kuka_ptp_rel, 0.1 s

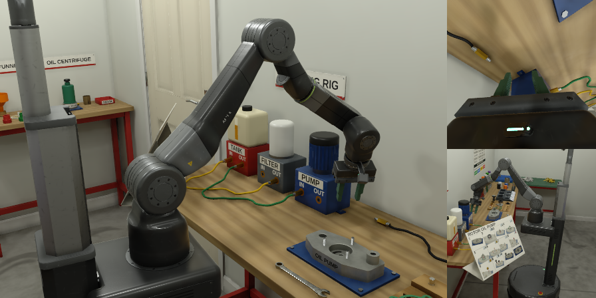R joints -2 51 72 24 51 -80, 654 27 91, 12 32 -94, -93 37 1, 44. Torso joints 514. Base. Camera -200 -978 651, 39 87 -30, 91 -42 -3

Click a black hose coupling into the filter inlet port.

PTP_REL {A1 1.21, A2 1.87, A3 -3.67, A4 -0.18, A5 3.30, A6 -4.13}
